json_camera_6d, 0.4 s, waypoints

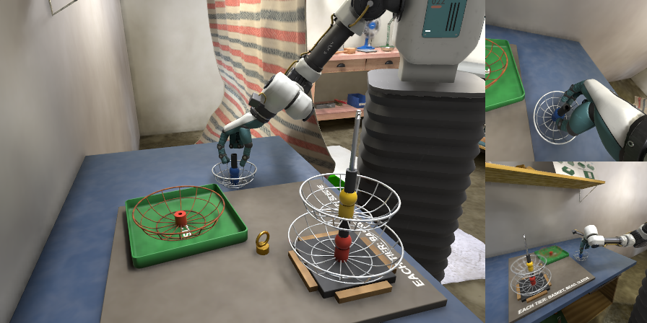R -23 -4 912, -9 97 22, -88 -18 43, 35, tips 15 22 124, 24 72 125, 7 72 125, -10 40 66, -21 39 59. Base. Camera 1290, -2 -92 -40
{"arm": {"position": [-0.023, -0.004, 0.912], "rotation": [-0.460, 0.156, -0.874, -0.884, -0.175, 0.434], "gripper": 0.035, "thumb": [0.015, 0.022, 0.124], "index": [0.024, 0.072, 0.125], "middle": [0.007, 0.072, 0.125], "ring": [-0.010, 0.040, 0.066], "little": [-0.021, 0.039, 0.059]}, "base": [0.000, 0.000, 0.000]}

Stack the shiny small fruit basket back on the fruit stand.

{"arm": {"position": [-0.023, 0.037, 0.930], "rotation": [-0.459, 0.155, -0.875, -0.884, -0.176, 0.432], "gripper": 0.025, "thumb": [0.015, 0.027, 0.124], "index": [0.024, 0.066, 0.125], "middle": [0.007, 0.068, 0.125], "ring": [-0.010, 0.040, 0.066], "little": [-0.022, 0.039, 0.058]}, "base": [0.000, 0.000, 0.000]}
